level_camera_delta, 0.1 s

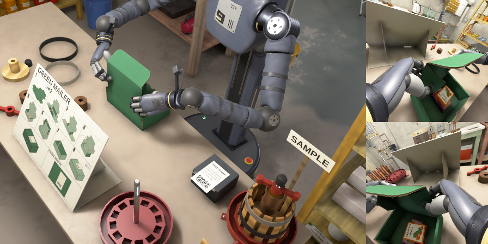R -178 990 1149, 57 59 -57, -70 -1 -71, 1, tips 16 41 123, 21 56 124, 5 56 123, -12 57 121, -27 57 109. L -56 990 1043, -39 59 71, 87 0 49, 32, tips 14 -26 123, 21 -72 125, 4 -75 124, -12 -76 122, -27 -77 109. Base. Camera 1140, 7 73 68, 100 -10 0

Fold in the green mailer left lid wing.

R502507499501500500499t497519492i499489496m500489493r500496498l500500500 L491500504500499500488t502491499i500505499m500504500r500505500l500505500 B500500500
